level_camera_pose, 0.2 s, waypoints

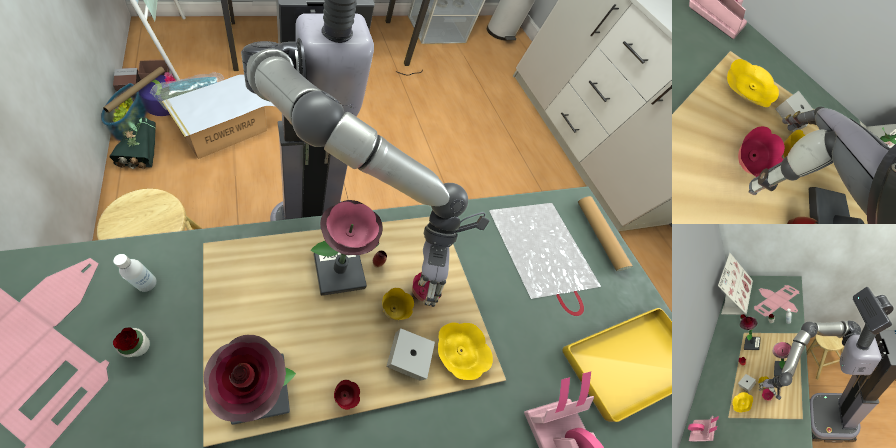R 286 697 263, 10 99 -2, -19 0 -98, 81, tips 13 -10 103, 20 89 104, 5 88 105, -8 34 55. Base. Camera 1713, 9 86 49, 99 -10 0
R571674316510599498481500402081t500500500i500500500m500500500r500500500 B500500500

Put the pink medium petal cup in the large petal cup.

R572679316510599498481500402081
